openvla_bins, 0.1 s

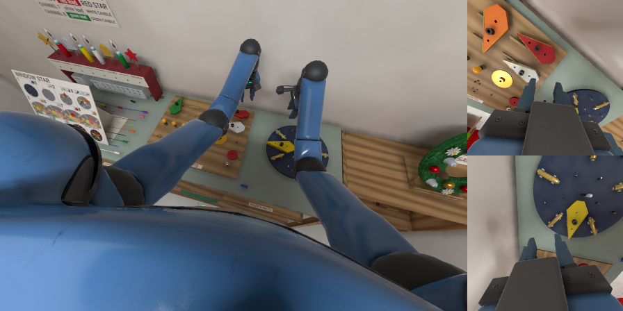R 265 -199 743, 1 30 95, 4 95 -30, 38. L 64 -283 798, 1 46 89, 99 -16 7, 38. Base. Camera 761, 0 -45 -89

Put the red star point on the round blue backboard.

128 128 128 128 128 128 104 124 124 129 129 123 120 103 128 128 128
